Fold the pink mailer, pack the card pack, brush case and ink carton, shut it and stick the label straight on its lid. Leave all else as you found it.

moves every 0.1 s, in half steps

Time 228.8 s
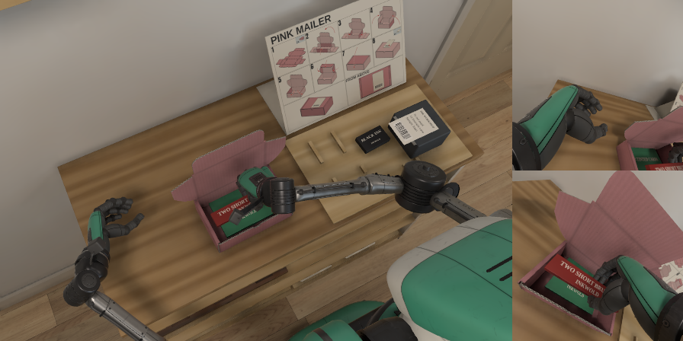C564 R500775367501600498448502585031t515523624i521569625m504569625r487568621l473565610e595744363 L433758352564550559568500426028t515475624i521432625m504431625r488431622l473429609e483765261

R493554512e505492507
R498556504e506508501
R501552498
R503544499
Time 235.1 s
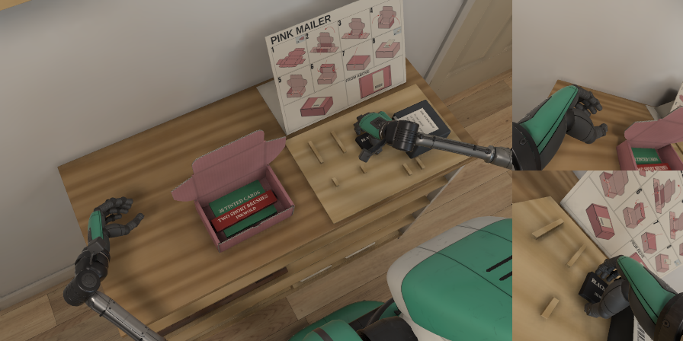C564 R583795421515598509450500586058t515510624i521584626m504583625r487583622l473582610e669740368 L433758352564550559568500426028t515475624i521432625m504431625r488431622l473429609e483765261

Rt500510500i500490500m500494500r500495500l500498499
Rt501502500i500500499m500501500r500497500l500499500
Rt501507499i500500499m500500499r500499500l500499500
Rt501510498i500498499m500498499
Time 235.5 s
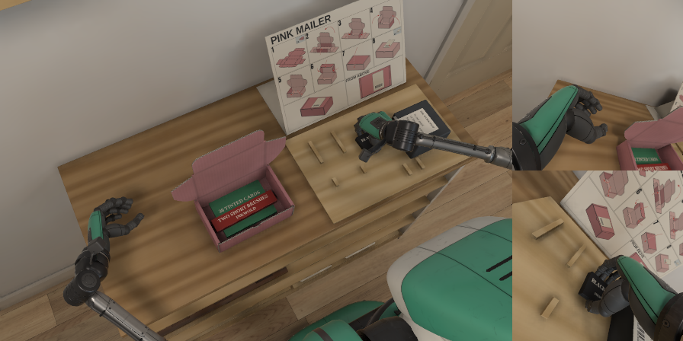C564 R583795421515598509450500586050t515515625i521580625m504579625r487578622l473579609e669740368 L433758352564550559568500426028t515475624i521432625m504431625r488431622l473429609e483765261

Rt500509499i500496500r500498500
Rt499510499i500493500m500495500l500497500
hold
Rt499511499m500495500l500497500
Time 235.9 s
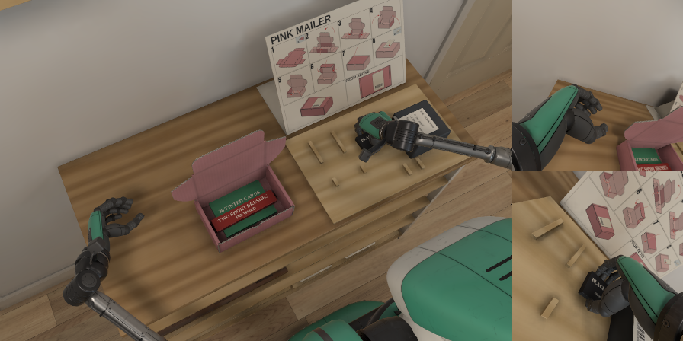C564 R583795421515598509450500586047t515516624i521578625m504578625r487577622l473576609e669740368 L433758352564550559568500426028t515475624i521432625m504431625r488431622l473429609e483765261

Rr501498499
hold
R500488500e500490504
R500468500e502484505
R496440498e501478507
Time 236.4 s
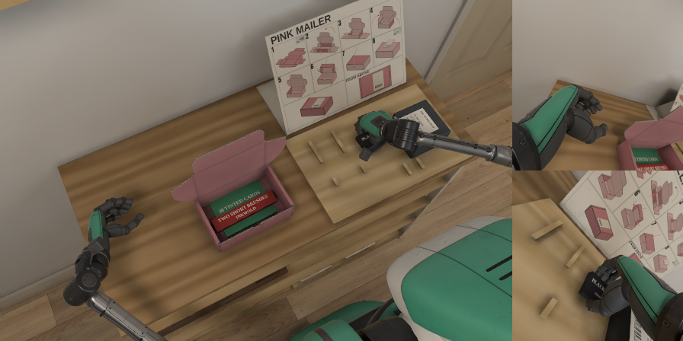C564 R583792421515598509450500586047t515516625i521578626m504578626r488577621l473575609e669739368 L433759352564550559568500426028t515475624i521432625m504431625r488431622l473429609e483765261

R493416496
R486400493
R482400486
R467418469
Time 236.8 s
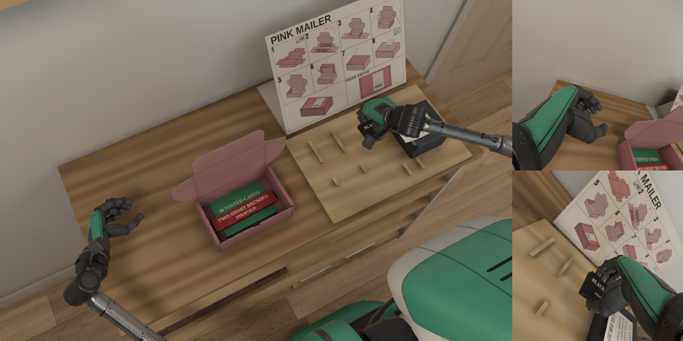C564 R580774420515599509450500586047t515516625i521578626m504578626r488576621l473575609e668734371 L433758352564550559568500426028t515475624i521432625m504431625r488431622l473429609e483765261

R448450448502500501500
R432480428504500502500
R425494420505500503500e441514519
R422498416505498503500e432514518
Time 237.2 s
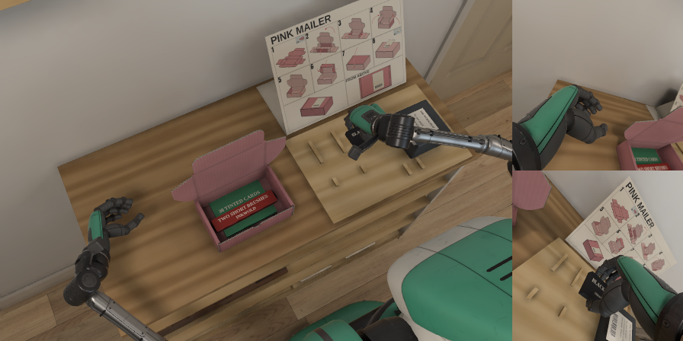C564 R568767407513598511450497586047t515516625i521578626m504578626r488576621l473575609e658736374 L433758352564550559568500426028t515475624i521432625m504431625r488431622l473429609e483765261

R419498417505498503500e422516515
R417500421e410518512
R410500430502500501500e401516509
R405502436e393512502
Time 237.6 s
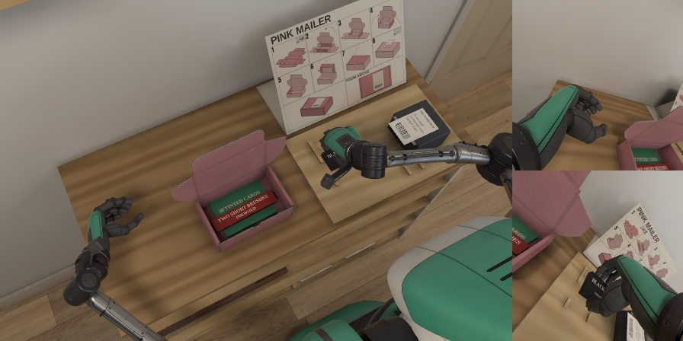C564 R551767392512598514449494586047t515516625i521578626m504578626r488576621l473575609e640739377 L433758352564550559568500426028t515475624i521432625m504431625r488431622l473429609e483765261

R399500443502498501500e390508494
R400500445e392504486
R400502445m501495498r499500501e393500480
R400502445e394496474
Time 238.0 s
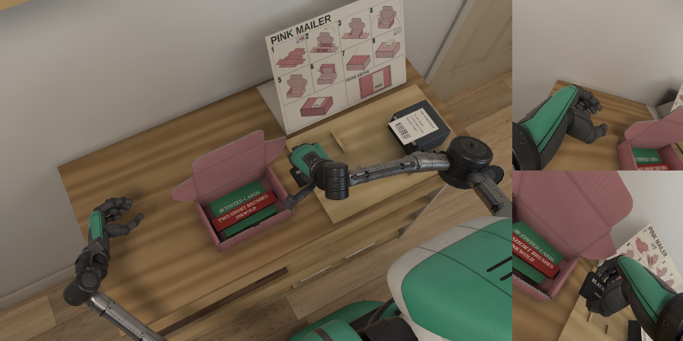C564 R530768381512598515449494586047t515516625i521578626m504578626r488577621l473575609e618740375 L433758352564550559568500426028t515475624i521432625m504431625r488431622l473429609e483765261

R397502446501500503500e396494466
R399504447m500495499r500498500e401492457
R399504447e403484452
R398504449e406462451
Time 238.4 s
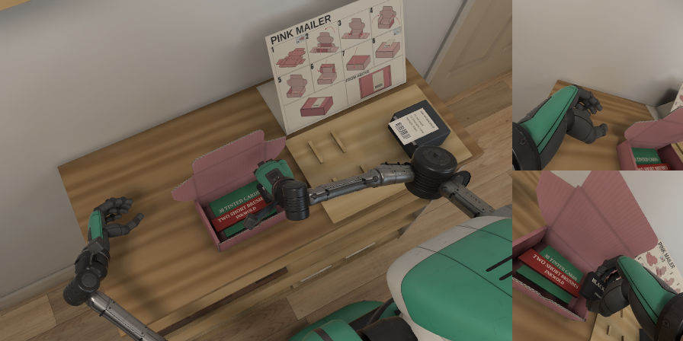C564 R509769370512598515449493586047t515516625i521578626m504578625r487576622l473575609e597738367 L433758352564550559568500426028t515475624i521432625m504431625r488431622l473429609e483765261

R396506448e409442450
R418504462e430444457
R458502480e466470475
hold
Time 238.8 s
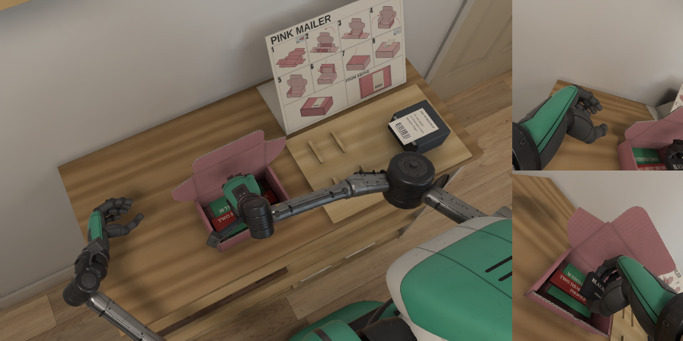C564 R493770362512598515449493586047t515516625i521578626m504578625r487576622l473575609e583728358 L433758352564550559568500426028t515475624i521432625m504431625r488431622l473429609e483765261

hold
hold
hold
hold
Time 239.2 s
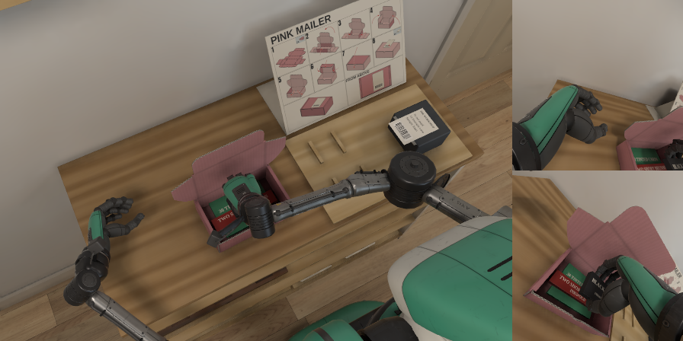C564 R494770362511598515449493586047t515516625i521578626m504578625r487576622l473575609e583728359 L433758352564550559568500426028t515475624i521432625m504431625r488431622l473429609e483765261

R495520509e499498502
R492542519e498504499
R495556518
R498556508
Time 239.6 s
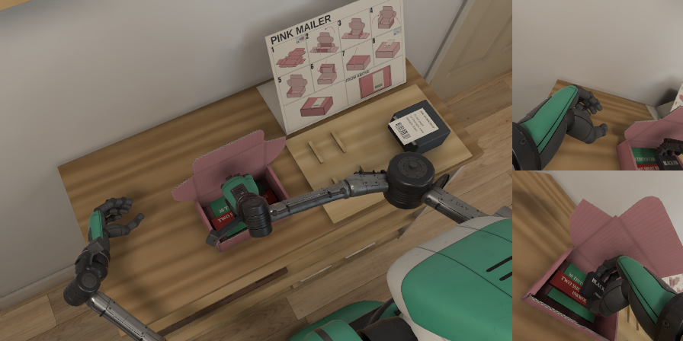C564 R492777365511598515449493585047t515516625i521578626m504578625r487576622l473575609e583730358 L433758352564550559568500426028t515475624i521432625m504431625r488431622l473429609e483765261

R500552500
R501546498
R500536500
R500530500
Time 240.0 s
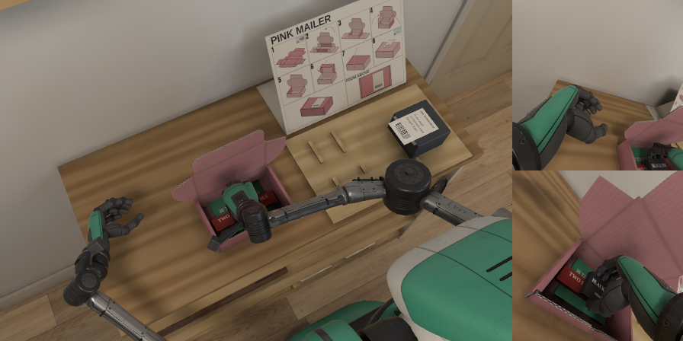C564 R492786365511598515449493585047t515516625i521578626m504578625r487576622l473575609e583734357 L433758352564550559568500426028t515475624i521432625m504431625r488431622l473429609e483765261

hold
hold
hold
hold
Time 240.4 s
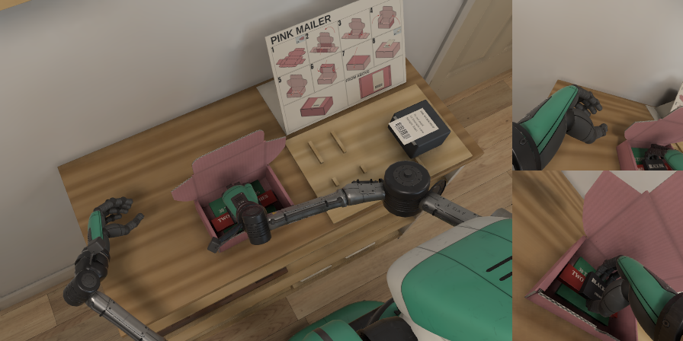C564 R492788365511598515449493585047t515516625i521578626m504578625r487576622l473575609e583735357 L433758352564550559568500426028t515475624i521432625m504431625r488431622l473429609e483765261

Rt500509499i500496500m500496500
Rt500503500i500499500m500499500r500499500
R503500499t500499500i500501500m500501500r500501500l500501500
Rt500499500i500501500r500502500l500502500
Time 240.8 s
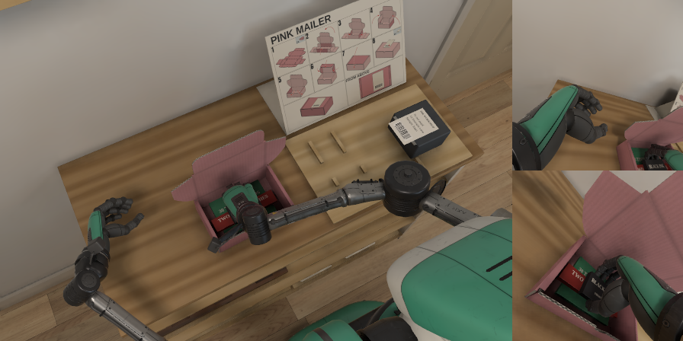C564 R492788365511598515449493585050t515514625i521580626m504579626r487577622l473575609e583735357 L433758352564550559568500426028t515475624i521432625m504431625r488431622l473429609e483765261

Rt500498500i500502500m500502500r500503500l500503500
R500500500t500498500i500502500m500502500r500503500l500503500
Rt500494500i500505500m500505500r500507500l500507500
Rl500509500
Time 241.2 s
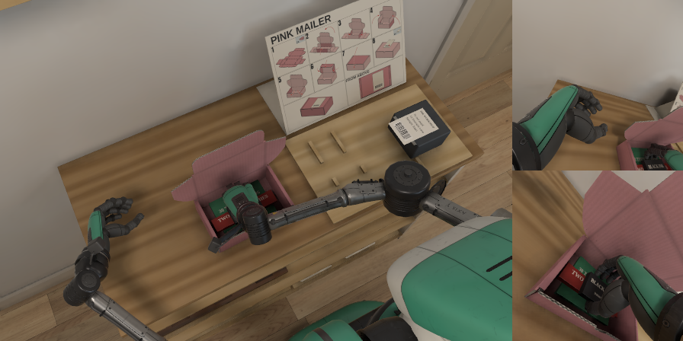C564 R492788365511598515449493585058t515511625i521583626m504583626r487583622l473581609e584735357 L433758352564550559568500426028t515475624i521432625m504431625r488431622l473429609e483765261

Rt500497500
Rl500504500
hold
R501496498
R501490498
R502468496
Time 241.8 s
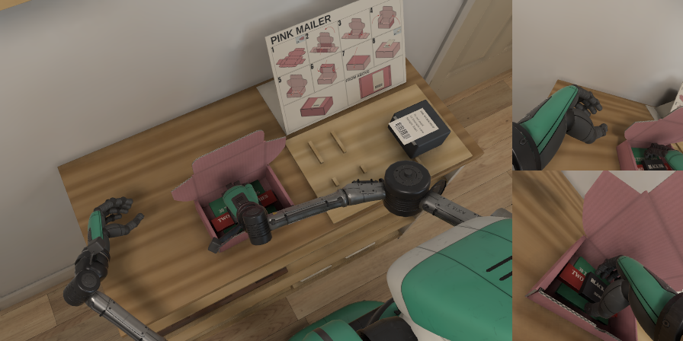C564 R492788365511598515449493585061t515509625i521585626m504585626r487585622l473587609e584735357 L433758352564550559568500426028t515475624i521432625m504431625r488431622l473429609e483765261

R503444495
R504416493e498460512
R509398491t500502500i500498500m500497500r500497500l500497500e500438518
R523388487502498505500t500508500i500493500m500491500r500492500l500492500e515420532
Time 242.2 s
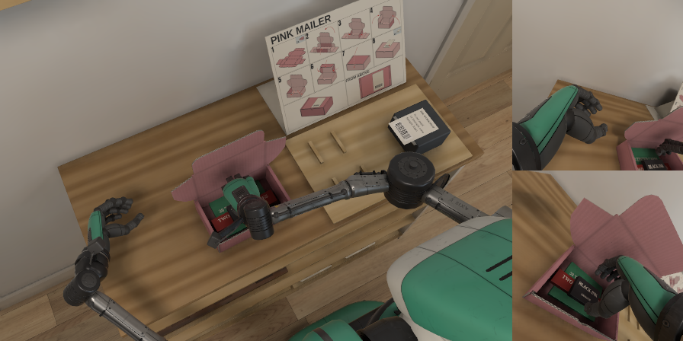C564 R493773364511598515449492585060t515509625i521585626m504584626r487584622l473586609e584727359 L433758352564550559568500426028t515475624i521432625m504431625r488431622l473429609e483765261

R534388486502498510500t500511500i500489500m500488500r500488500l500488500e531414539
R536388492502498513500t500511500i500489500m500487500r500488500l500489500e537406537
R526388502502498514500t500510500i500494500m500494500r500494500l500496500e533412527 L504498502
R505394521502498513500t500503500i500494500m500496500r500495500l500496500e527416512 L519500510
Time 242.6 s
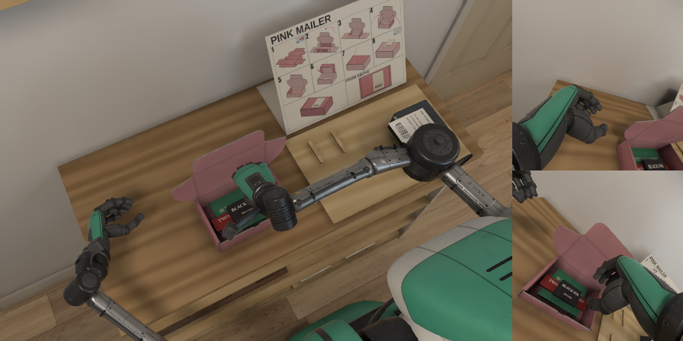C564 R499750362502598517448486584035t515521625i521573626m504570626r487571622l473574609e590710367 L433759352564550559568500426028t515475624i521432625m504431625r488431622l473429609e483766261

R486394540501498512500t500504500e520424501 L535496519500498500500
R472406553501498512500t500503499i499496499m500497499e509448496 L547500522
R467424564501496512500t500502500m500499500e507460495 L549502523500498500500
R456448581502496513500t500501500e498468490 L548496525500498500500
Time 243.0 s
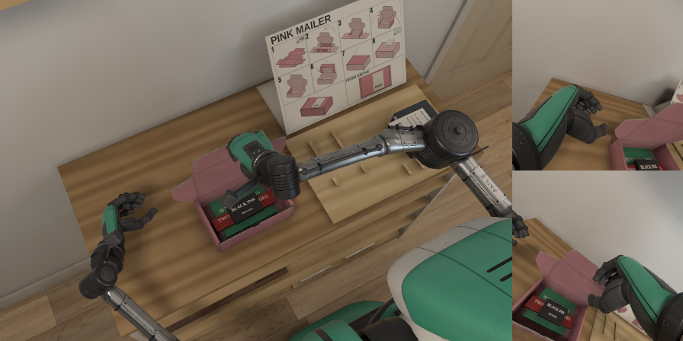C564 R494731372493598518448481583027t515525624i521568625m504568625r487568622l473571609e593698366 L441758356563550560569500427028t515475624i521432625m504431625r488431622l473429609e487769261

R454474589503498511500e492486489 L546500524
R467492562 L530498516
hold
R497502501501500503500
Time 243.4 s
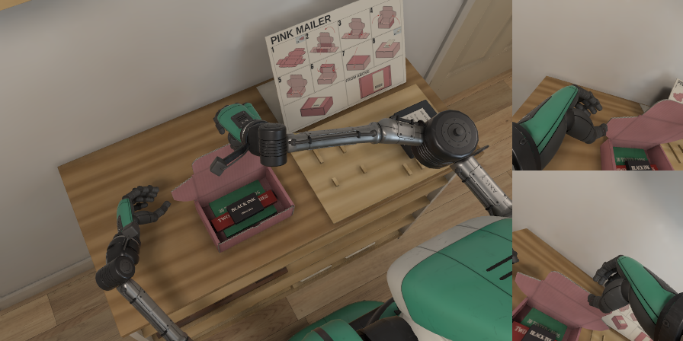C564 R488728384489598519448478583028t515525625i520568625m504568626r487568622l473571609e591696364 L448758359563550560569500428028t515475624i521432625m504431625r488431622l473429609e490771261

hold
R500500500
hold
hold
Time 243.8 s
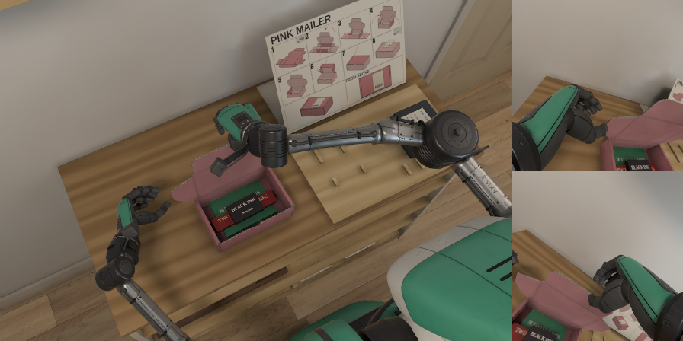C564 R488728384488597519448477583028t515525625i520568625m504568626r487568622l473571609e591696364 L448758359563550560569500428028t515475624i521432625m504431625r488431622l473429609e490771261

L501498498
hold
L501498498
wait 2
L511500506499496502500
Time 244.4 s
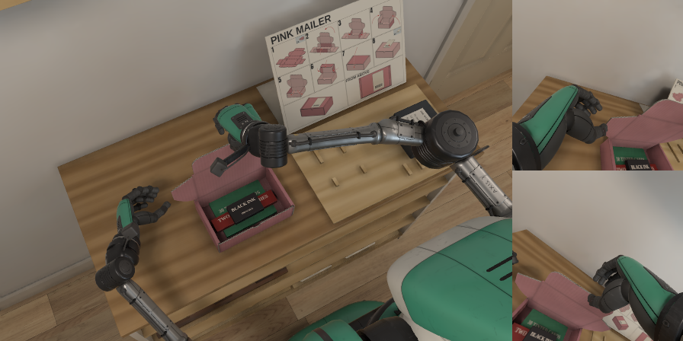C564 R488728384488597519448477583028t515525625i520568625m504568626r487568622l473571609e591696364 L448758359563550560569500428028t515475624i521432625m504431625r488431622l473429609e490771261

R500504500t500501500m500499500l499499500 L522502514499492502500t500499500i500501500m500501500r500501500l500501500
R501528498504500502500 L536500521499488502500t500495499i500503499
R500556496509498505500l500499500 L544500523500484500500t500499500i500502500r500503500l500502500
R500568496508498506500 L546498524502482501500t500499500r500504500l500504500
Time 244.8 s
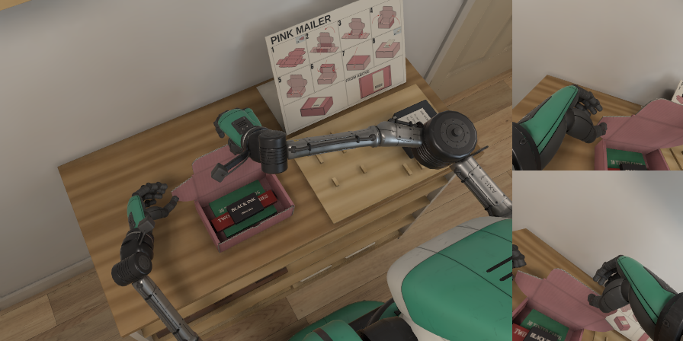C564 R487733384487597522448475582026t515526625i520568625m504568626r487568622l472571609e592699366 L453758363558551564575500433024t515472624i521434625m504432625r488432622l473430609e494774260

R500558496506500505500 L543500522502486501500t501492498i500504499m500502499
R501534498 L527498514500492500500t500498500i500502500m500503500
L512500504t500494499i500503499m500501500
Lt499504502i500499501m500500501
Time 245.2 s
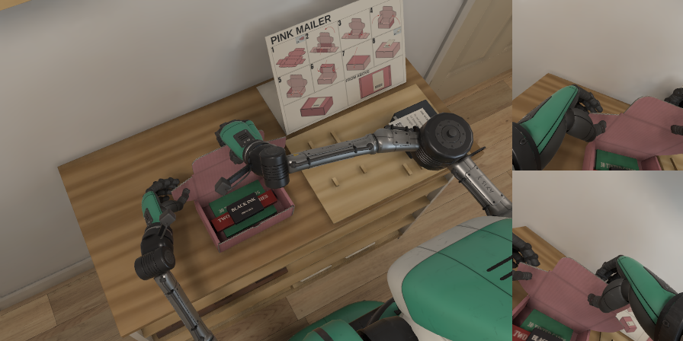C564 R487741384484596524449471581026t515526625i520568625m504567626r487568622l473570609e592702367 L459758366553551568579500439018t515469623i521436625m504434625r488435622l473433609e498777259

R500500500t500503500i501499501m500496500r500496500l500497500 Lt500501500i500501500r500503500l500503500
Rt500506500i501497501m500494500r500494500l500495500 Lt501493498i500504499m500503499r500504500l500505500
Ri500496501m500494500r500494500l500495500 Lt500497500i500503500m500505500r500505500
Rt500505500i500494500m500494500r500494500l500495500 L500498500i500503501r500506500l500505500
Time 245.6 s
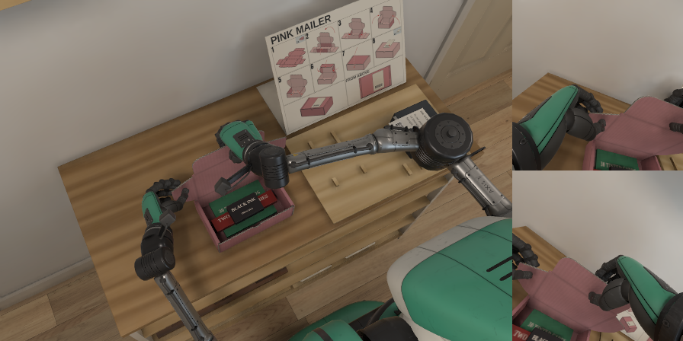C564 R487741384485596524449471581018t515531625i521565626m504562626r487563622l473566609e592703367 L459758366553551568579500439012t516465623i521439624m504436625r488439622l473438609e498777259

Rt500505500i500493500m500494500r500494500l500495500 Lt499501502m500504501r500506500l500505500
Rt500505500i500493500m500494500r500494500l500495500 Lt500499501i500504500m500505500r500500499l500505500
Rt500500499i500493499m500494499r500494500l500495500 Lt500497500i500506500m500505500l500505500
Ri500492499m500494499r500494500l500495500 Lt500495500i500506500m500505500l500505500
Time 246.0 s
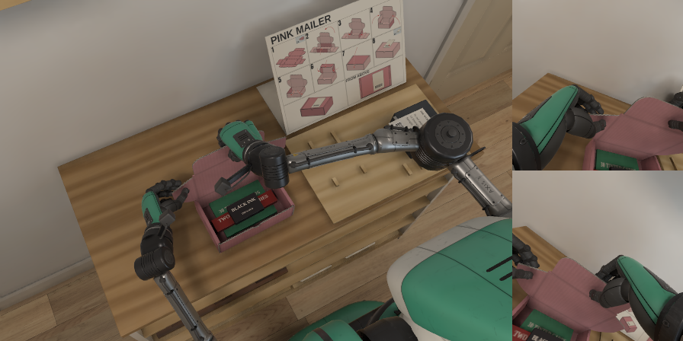C564 R487741384485596524449471581006t515535625i521557626m504555626r487556622l473560609e592703367 L459758366553551568579500439008t515465624i521443626m504442625r488441622l473443609e498777259

Rt500502499i500497499m500499499r500495499l500494500 Lt500495500i500506500m500505500
Rt500509498i500497498m500500499l500495500 Lt500495500i500505500m500505500
Rt501517495i499495497m500498498 Lt500495499i500503499m500502499l500503500
Rt502523491i499490496m500495498r501497499l500497500 Lt501486495i500507497m500503498r500501500
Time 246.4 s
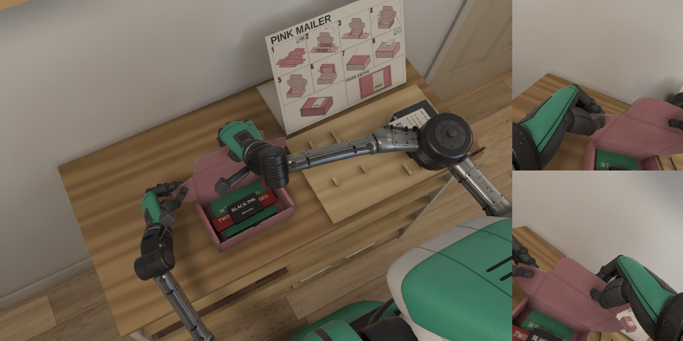C564 R487741384485596524449471581000t515538624i521553624m504553624r487552622l472554610e592703367 L459758366553551568579500439001t515463625i521448626m504445626r488440621l473447610e498777259

Rt503522491i499490496r501496498l501498499 Lt502478490i499511494m500505496r500502499
Rl501497499 Lt503477489i499512494m500507496
R501498498504500502500i499490496r501496498 Lt503478490i498514494m501509496r500503499l500501500
R505500496513500509500 Lr500502500l500502500
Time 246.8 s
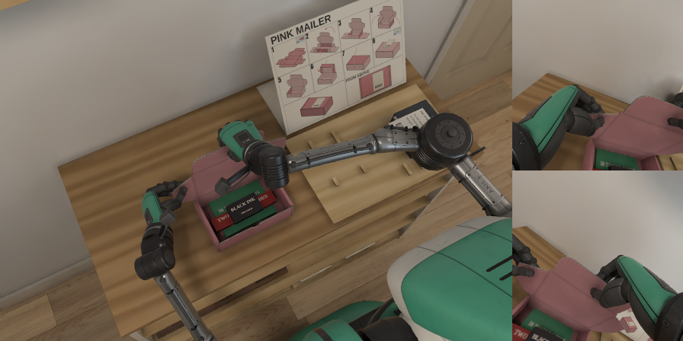C564 R487741384484596525449471581000t515539623i521552624m504552624r487551621l473553609e592703367 L459758366553551568579500438000t515460623i521448625m504445625r488441621l473449610e498777259

R506500492524502515500e511492506
R507500490527502517500e509494505 L500500496
R506500492524502515500e505496503 L500500496
R505502494519500515500e505498503 L500500496r500503499
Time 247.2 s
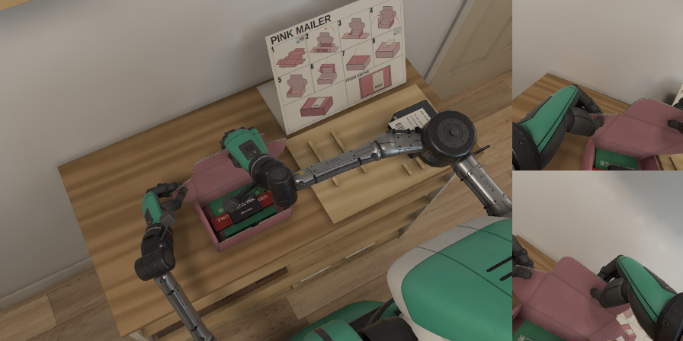C564 R488741382475588540452453574000t515539623i520552625m504552624r488551621l472554610e594702368 L459758366553551568579500438000t514460624i518448625m505446625r487441621l473451610e498777259

R506502492520502513500 L502500496
R508504489526502516500 L503500495
R511506483530502520500 L501502494
R510506485530502520500 L501500494
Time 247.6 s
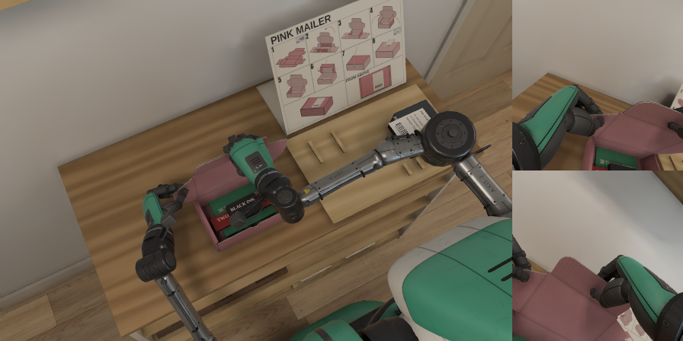C564 R489742380466577554458436565000t515539624i520552625m504552624r488551621l473555610e594702368 L460758365553550568579500438000t514460624i518449625m505446625r487442621l473451610e498777258

R508506489525502517500e492518498
R507506490521502516500e495532502
R507508490521502516500t502521491r500497499e495548504
R510510489526502518500e495552502
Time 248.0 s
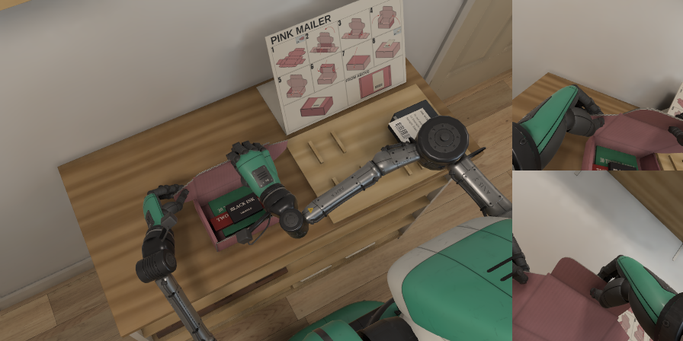C564 R490742378458564565465423553000t515538624i520552625m504552624r487551621l473555610e594708369 L460758365553551568579500438000t514461624i518449625m505446625r487442621l473451610e498777258

R510514489530502520500e490554497
R511518488532502521500e490554493
R509522487531502523500e489560490
R509524491533502524500e489560487
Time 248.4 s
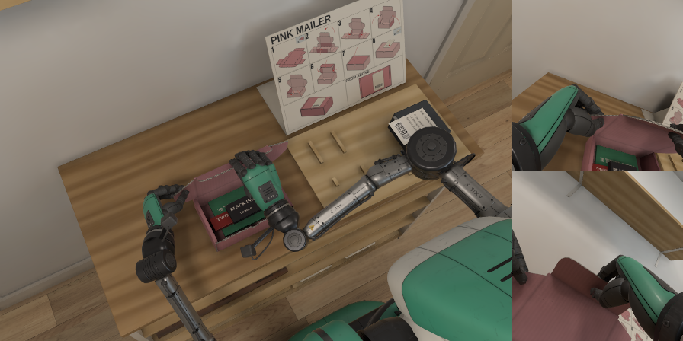C564 R492744375452543576476410535000t515539623i520553625m504552625r487552622l473555610e592718368 L460758364553551568579500438000t514461624i518449625m505446625r487441621l473451610e498777258

R508528493531502523500e490564485
R507530495530502520500e490564484
R506532497527502521500e492564480
R504534500526502518500t501520492i500488495m500494497r501495498e495562479
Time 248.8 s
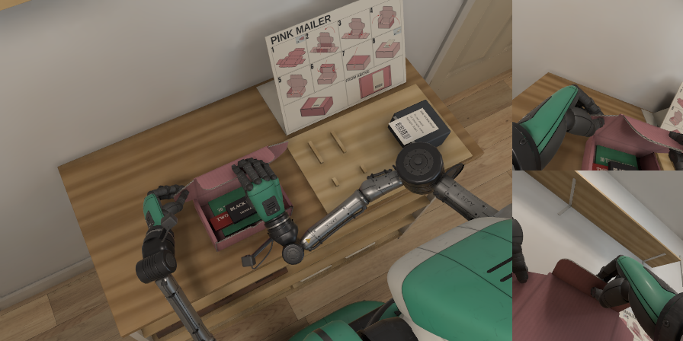C564 R493747373447518583490402515000t515540623i520553625m504553625r487552622l473554610e590729365 L460758364553550568579500438000t514461624i518449625m505446625r487441621l473451610e498777258

R504534502521502516500t501515495i500491497m500495498r501496498l500497499e498556478
R504532500t500505498i499497499m500498499r500499499l500499500e503544486
R505530498499500502500t500500499i499501500m501500500r500501500l500502500e508534493
R505528498489500494500t500499500i499501500m500501500r500501500l500503501e514526498
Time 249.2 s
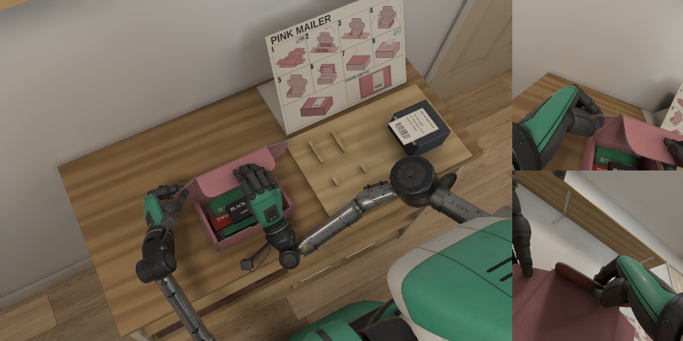C564 R493752372446506584497400505000t515539623i521554625m504555625r487554622l473553609e590738362 L460758364553550568579500438000t514461624i518449625m505446625r487441621l473451610e498777258

R505530498485500490500t501500500i500499499m500499499r500499500l500502500e517524502
R504530500480502487500t500499500i500498499m500498499r500498499l500502500e521528502
R504532500478502486500t500498499i500500498m500499498r500500499l500503500e524534501
R503534504476502485500t500491500i499506499m501505498r501504497l500508500e525536500
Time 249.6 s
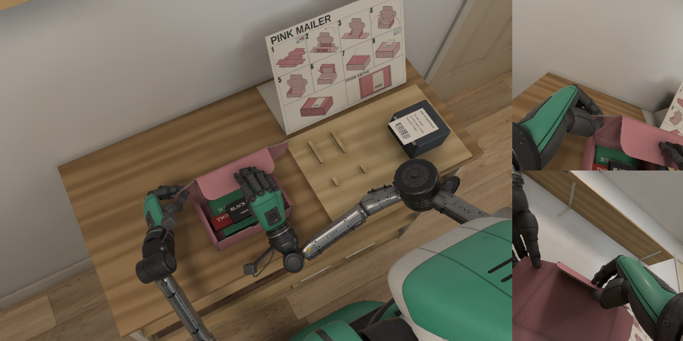C564 R494756371447519583490402516011t515535624i521559626m504563628r486560624l474557610e594743362 L460758364553551568579500438000t513461624i518450625m505446625r487441622l473451610e498777258

R502536505476500485500t500489500i499508498m500506497r501509497l499512500e523536499 Lt506476490i502511495r501504498
R499526506483500489500t500490500i500508499m501501496r501506497e517526498
Rt500497500i500506499r502507499
Rt500501501m500493497r501501500 Lt504478491i500511496r500502499
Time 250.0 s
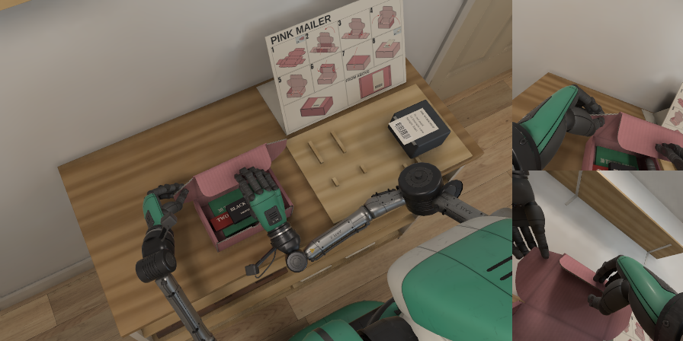C564 R494761371449530581484405525031t515524624i521568624m505572625r487569621l473568610e597748362 L460758365553551568579500438000t515460624i521449625m505446625r488442621l473451610e498777258

Rt500503501i500499501m500493498r501499501
Ri501497501m500493498r500497501
Rm500492499 Li498509496
Rm500492499
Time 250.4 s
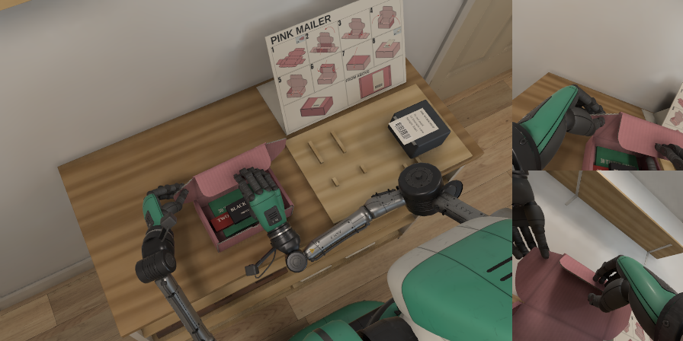C564 R494761371449530581484405525026t515527625i521567625m504570624r488567622l473569610e597748362 L460758364553551568579500438000t515460624i523449626m505446625r488442621l473451610e498777258

Ri500499500m500492499 L502498501
Rm500492499
Lt504478491i498511496
hold
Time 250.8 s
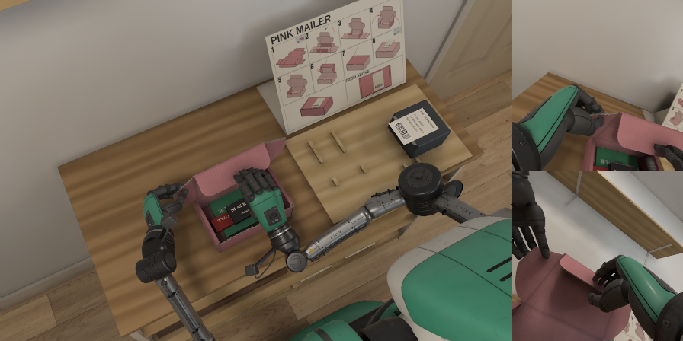C564 R494761371449530581484405525024t515527625i521566625m504566625r488567622l473569610e597748362 L460758364553551568579500438000t515460624i522448626m505446625r488442621l473451610e498777258

L500498500
Rm499495499
R504500497t500497500i500503500m499499499r500503500l500503500
R510490485
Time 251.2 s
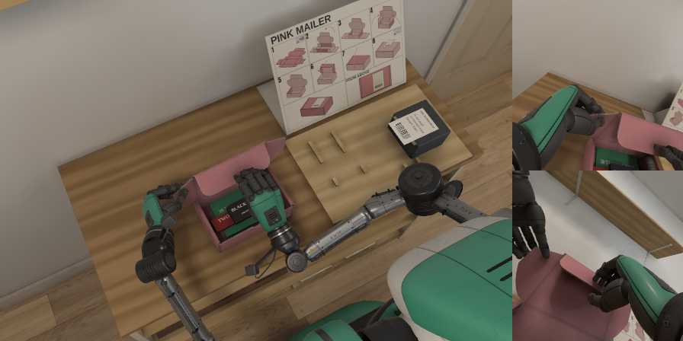C564 R494761371449530580484405526024t515527625i521567625m503565625r488567622l473569610e597748362 L460758364553551568579500438000t515460624i522448626m505446625r488442621l473451610e498777258

R517474473495500497500t500496499i500503500m500502499r500504500l500504500
R521460464489500492500t500498500m500502500 Lt505478491i498512495
R523452460485500490500t500499500m501502500e505484512
R524450458483500489500e500484509
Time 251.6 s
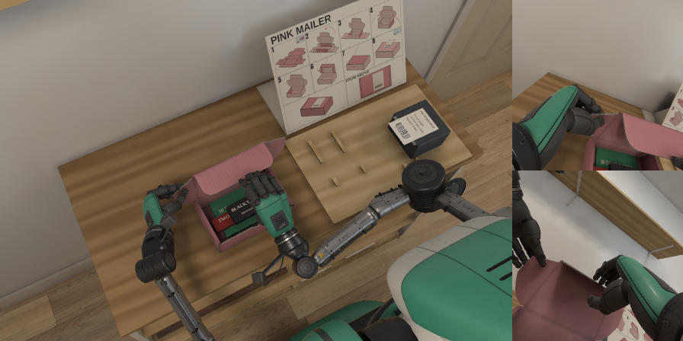C564 R498754364450538578480407532031t515523624i521570625m503568625r488571622l473573610e599746364 L460758365553550568579500438000t515460624i521448626m505446625r488442621l473451610e498777258

R530462477480500494500m501501500e515492515
R544482507472496501500m500502500e545504526 Li499513494
R555500533466492509500m500502501e573510534
R561506543464490513500e587512532
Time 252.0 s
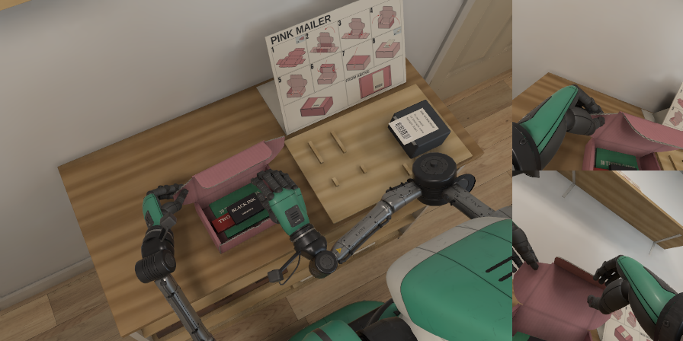C564 R506750363448551568479415547032t515523624i521570625m504570625r488571622l473573610e607746369 L460758364553550568579500438000t515460624i519448626m505446625r487442621l473451610e498777258

R558508544463492514500e592510528
R557508541464492513500e594506522
R557508541464492513500e594502518
R555508542464492513500e596498514
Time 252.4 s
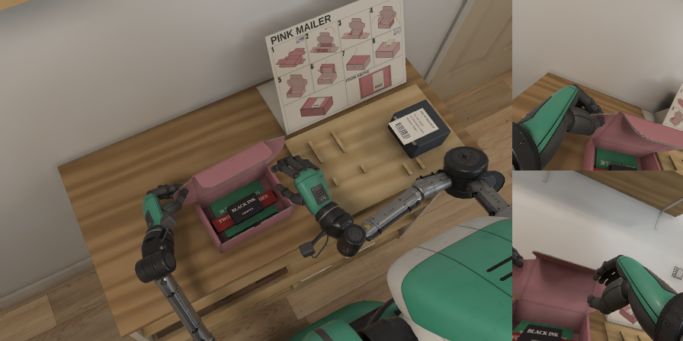C564 R518752371439561550482428567032t515523624i521570625m504571626r488571622l473573610e626747373 L460758365553551568579500438000t515460624i519448626m505446625r487442621l473451610e498777258

R549510544464492513500
R544510546464490513500
R540510544464490513500
R536508544464490513500
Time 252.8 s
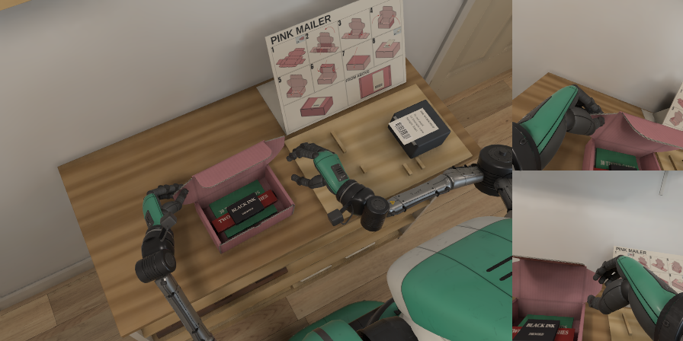C564 R527754379430565530483445582032t515523624i521570625m504571626r488571622l473573610e644746374 L460758365553551568579500438000t515460624i519448626m505446625r487442621l473451610e498777258

R533510544464492513500e573478495
R533510544464492513500e569474493
R533510544464492513500e566474490
R531512544464490513500e561474487
